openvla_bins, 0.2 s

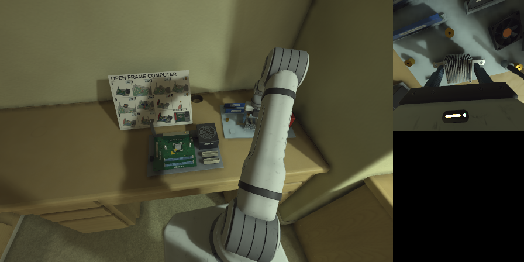R 310 -55 986, 0 64 77, 98 15 -13, 73. Camera 778, 0 -64 -77

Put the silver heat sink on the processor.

128 130 130 128 128 128 170
